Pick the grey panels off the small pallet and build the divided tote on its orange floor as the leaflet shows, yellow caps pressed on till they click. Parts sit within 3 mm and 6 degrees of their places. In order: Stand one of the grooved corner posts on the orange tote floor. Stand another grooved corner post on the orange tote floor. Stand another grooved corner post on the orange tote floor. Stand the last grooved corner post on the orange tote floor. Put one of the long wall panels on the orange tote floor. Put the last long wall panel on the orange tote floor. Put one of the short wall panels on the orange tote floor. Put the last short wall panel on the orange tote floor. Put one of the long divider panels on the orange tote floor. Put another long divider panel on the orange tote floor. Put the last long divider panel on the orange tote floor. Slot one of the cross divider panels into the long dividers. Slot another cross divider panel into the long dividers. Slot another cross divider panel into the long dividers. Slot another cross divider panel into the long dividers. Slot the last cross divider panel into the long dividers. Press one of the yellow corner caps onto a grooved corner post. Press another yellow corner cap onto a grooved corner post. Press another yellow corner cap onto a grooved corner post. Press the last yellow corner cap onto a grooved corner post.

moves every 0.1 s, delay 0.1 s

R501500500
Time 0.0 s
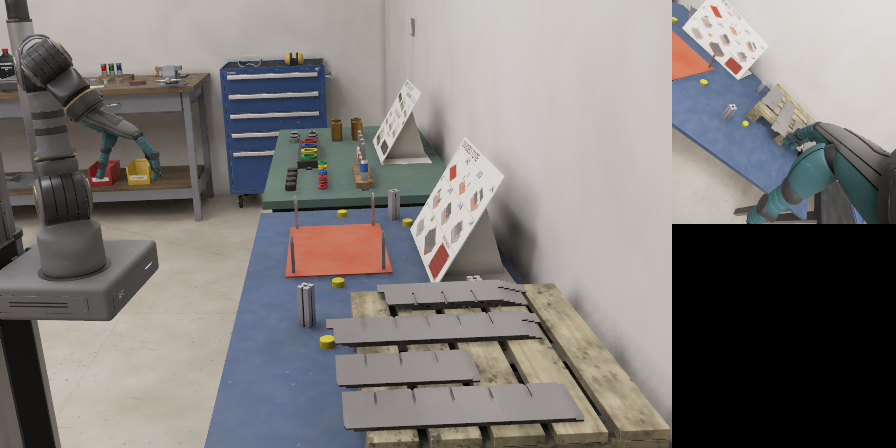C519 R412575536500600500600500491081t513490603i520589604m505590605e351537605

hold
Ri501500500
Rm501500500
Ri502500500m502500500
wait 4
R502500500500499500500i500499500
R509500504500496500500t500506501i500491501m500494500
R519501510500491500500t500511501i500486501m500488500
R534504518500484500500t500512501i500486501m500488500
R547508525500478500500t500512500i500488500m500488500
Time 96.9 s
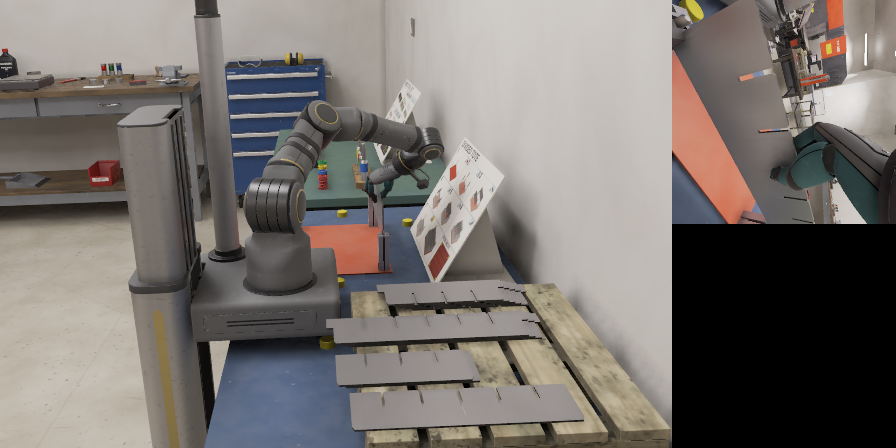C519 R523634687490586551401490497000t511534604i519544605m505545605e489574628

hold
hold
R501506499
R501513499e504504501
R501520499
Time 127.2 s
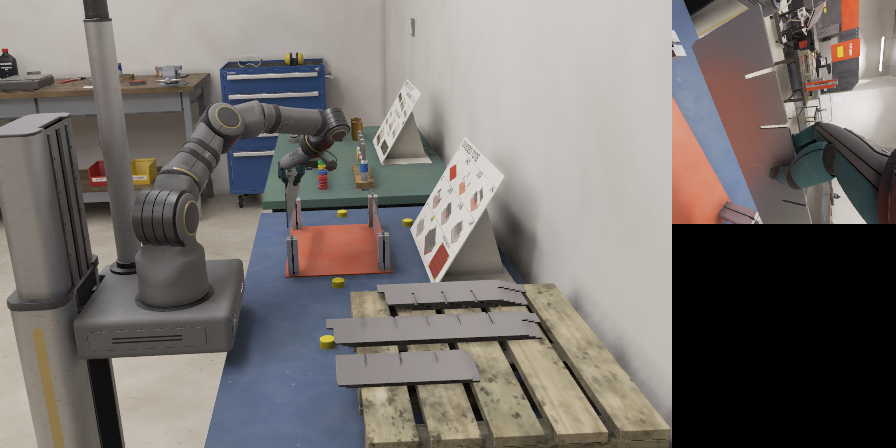C519 R468621684494584554400498492000t513534604i520546605m506544605e439572612

hold
hold
hold
hold
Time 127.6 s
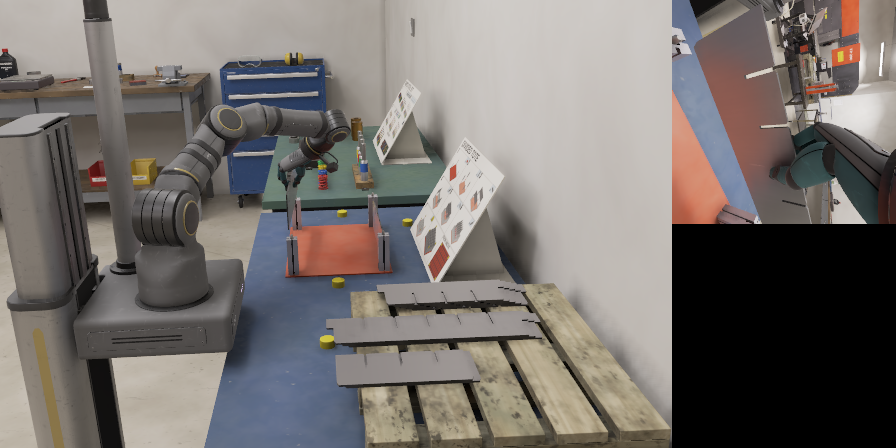C519 R468622684493584554401498490000t513534604i520546605m506544605e439572612

R501498500
hold
hold
hold
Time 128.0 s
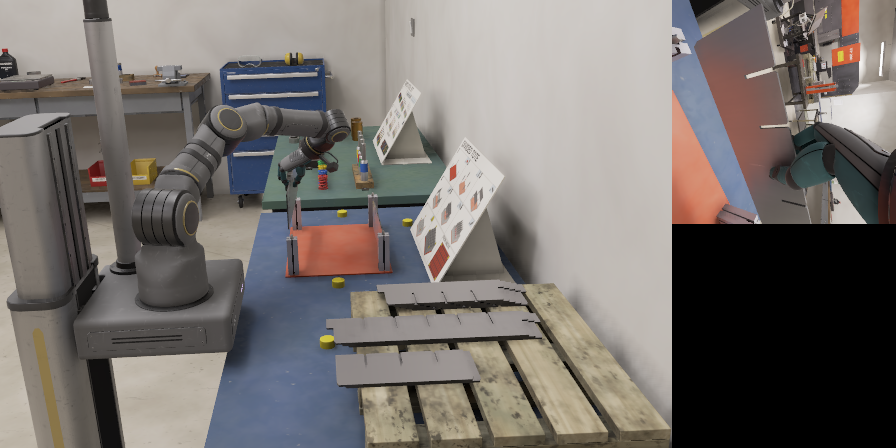C519 R468622684493584554401498490000t513534604i520546605m506544605e439572612

hold
R501500498501499500500
R500502498502497500500
R500504498502497500500e500506503
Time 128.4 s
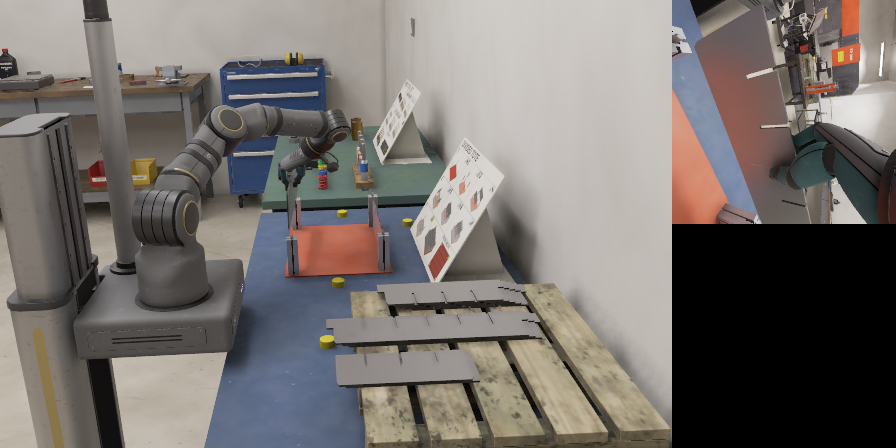C519 R468622684493584554401498489000t513534604i520546605m506544605e439573613

R500504498502496500500e499508504
hold
hold
hold
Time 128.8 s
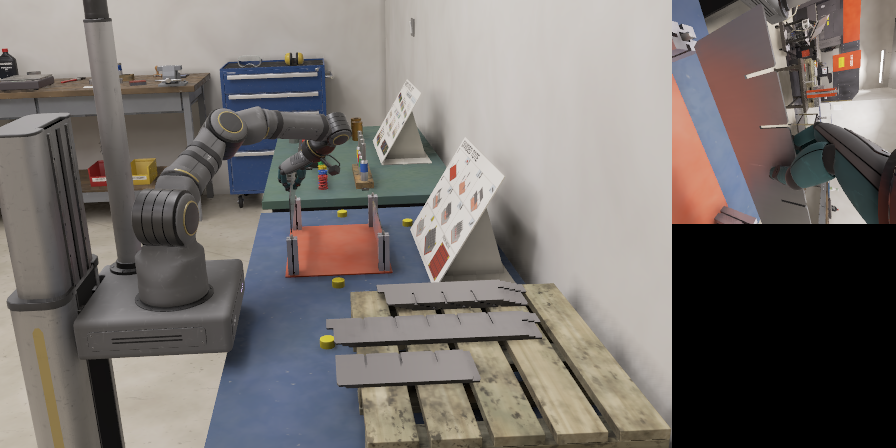C519 R468624684491583555401498486000t513534604i520546605m506544605e439574613

hold
R500502499
R500506499
R500507499
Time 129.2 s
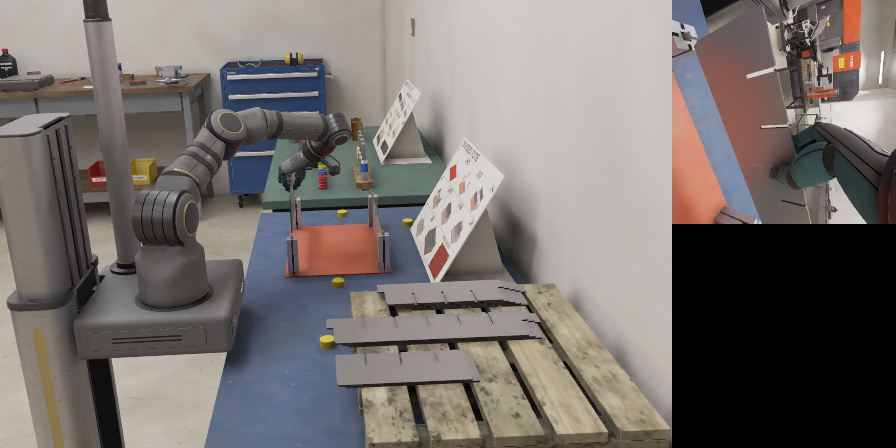C519 R468624684490583556401498485000t513534604i520546605m506544605e439575614

R500507499
R500505499
R499504499501501499500
R500504499
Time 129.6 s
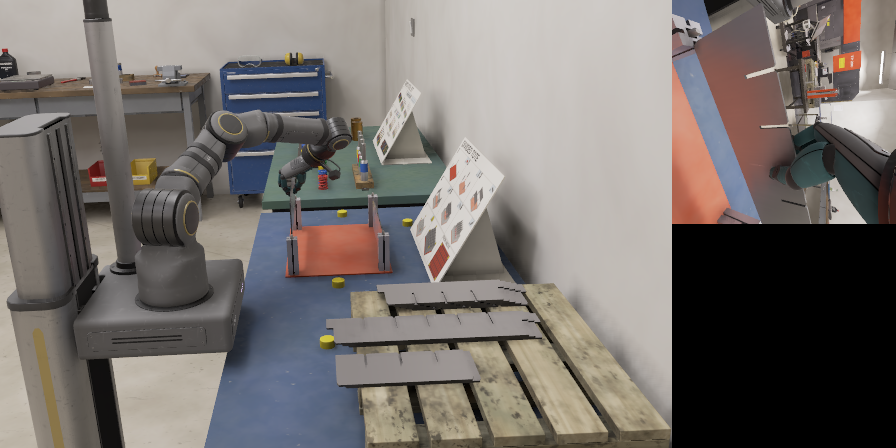C519 R468627684490583556401498485000t513534604i520546605m506544605e439576614

R501505499500500500500
hold
hold
hold
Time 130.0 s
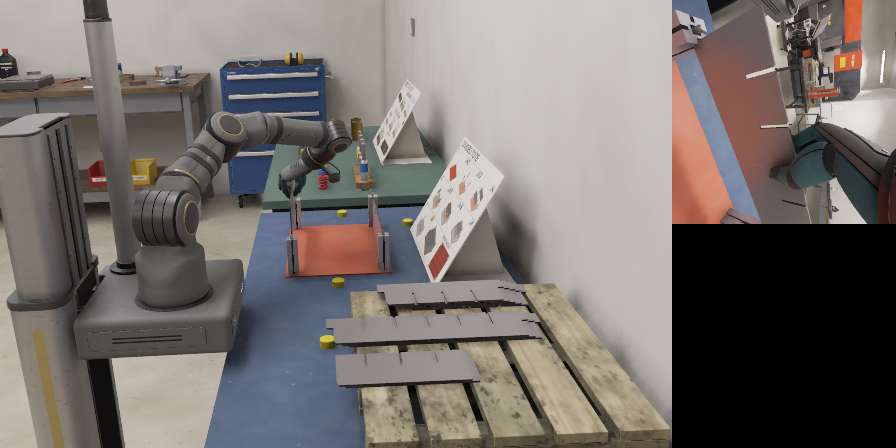C519 R468628684491583556401499486000t513534604i520546605m506544605e439576614

hold
R500502500499500499500
R500504500498500499500
R500505500497500499500
R500504500
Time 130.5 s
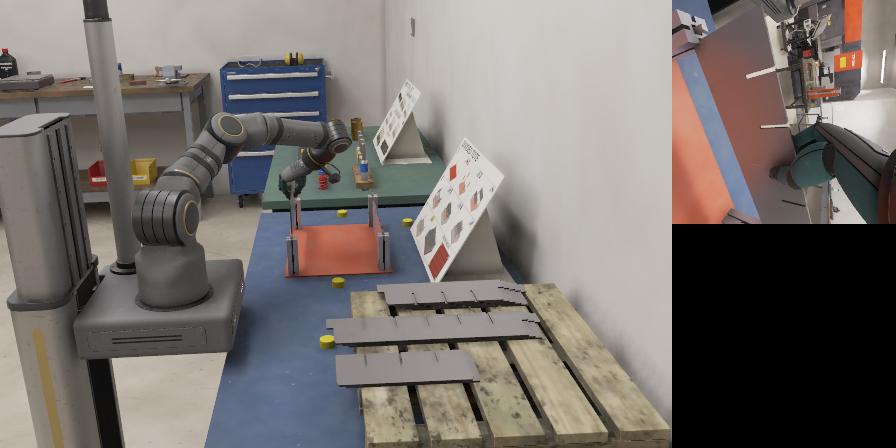C519 R468630684491583554401499486000t513534604i520546605m506544605e439577615

R500502500498500500500
R499502500
R499502499499499500500
R500503499499499500500
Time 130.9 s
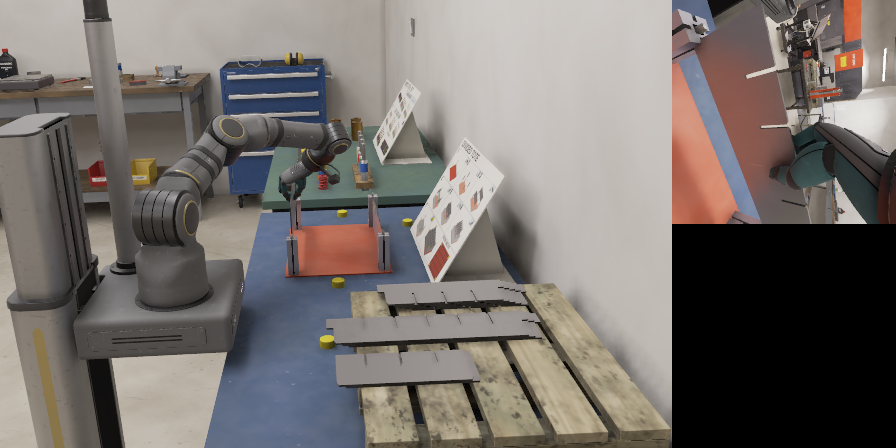C519 R468631685491585553401499486000t513534604i520546605m506544605e439579615

R501503499498500500500
R501504499
R501504500498501500500
R500504500
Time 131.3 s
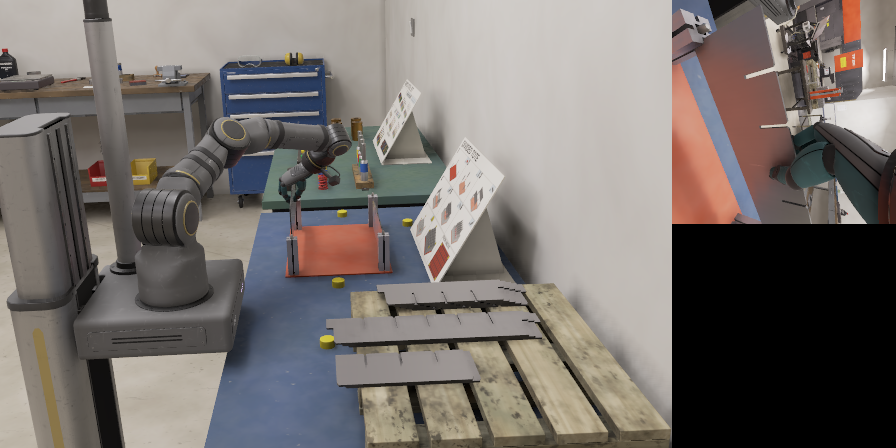C519 R468632685491586551401499485000t513534604i520546605m506544605e440580615

R500503500
hold
hold
hold
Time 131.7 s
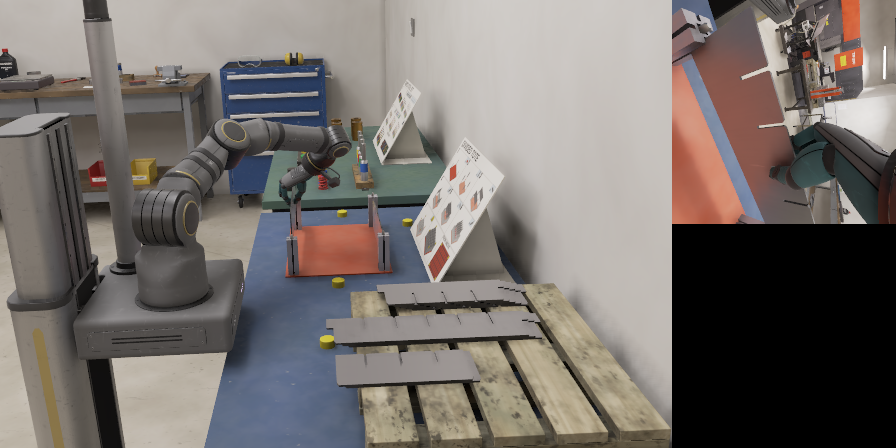C519 R468634685492586550401499486000t513534604i520546605m506544605e440580616

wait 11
Rt500512495i499496499
hold
R500498501
R500496501498500500500
R500494501497500500500
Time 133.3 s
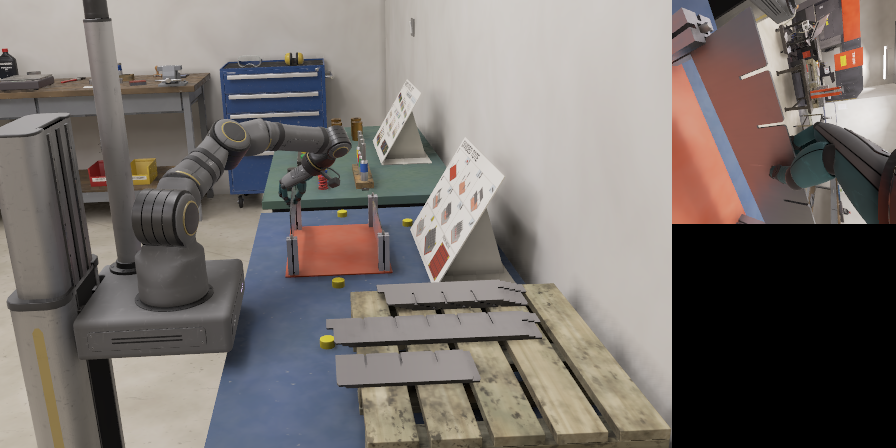C519 R468633685492586550401499486000t514535604i521546605m506545605e440581616

R500493501495500500500
R500494501496500500500
R500496501496500500500
R501499500
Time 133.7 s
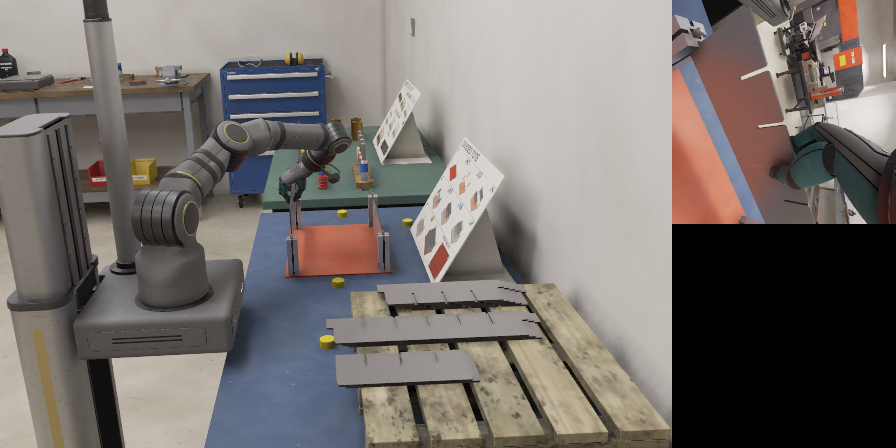C519 R468632685492588546401498486000t514534604i521546605m506545605e442582616

R501502500
R500505500
R500506500
R500505500
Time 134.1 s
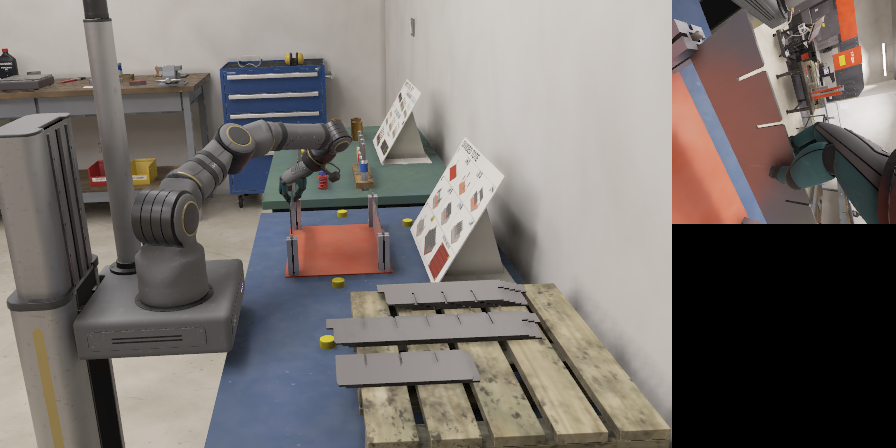C519 R468633685492589544401498486000t514535604i521546606m506545605e443583616

R500503501
hold
hold
R500495501
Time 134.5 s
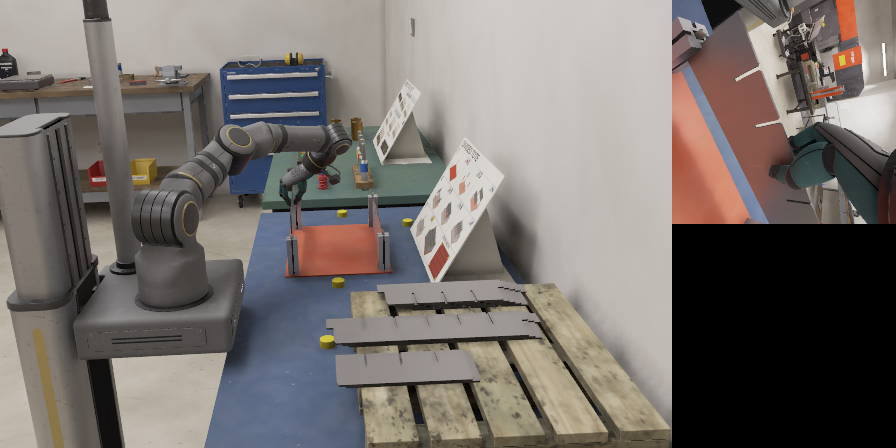C519 R468634685492589544401498486000t514535604i521546606m506545605e443584616

R500490501t498510496m498492496
R500485501
R500482500
R500481499
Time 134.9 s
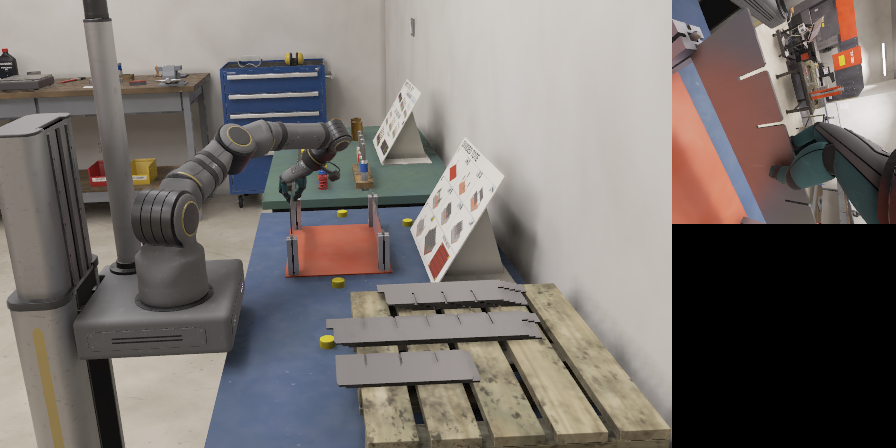C519 R468631685492589544401498486000t514534604i521546605m505545605e443583615

R500481498
R500482497
R501484497500500499500i499495498m500494497
R501489497
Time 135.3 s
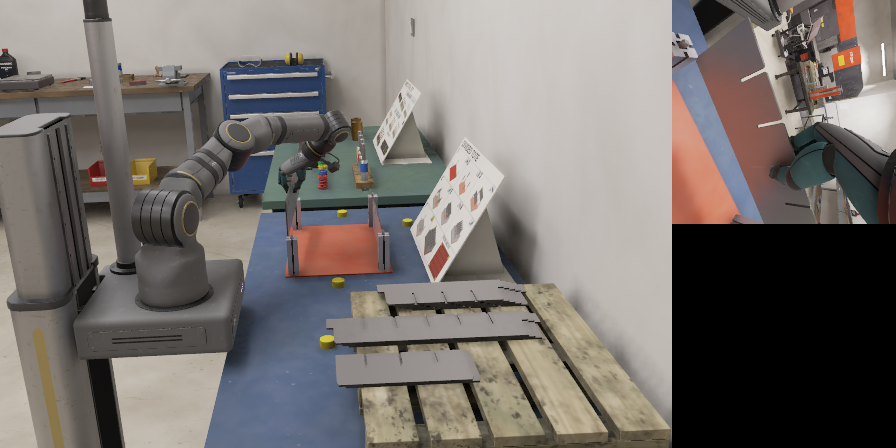C519 R468626685492589544401498486000t513534604i521546606m504544605e443581615

hold
hold
hold
R500499497502500501500
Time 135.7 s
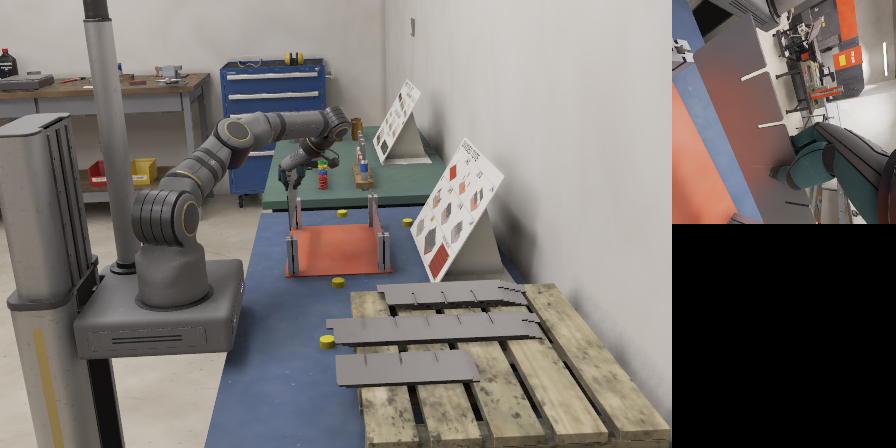C519 R468624685493589544401499486000t513534604i521546605m505544605e443580614

R501500496504499502500
R501500496505499502500
R501500496505499502500
hold
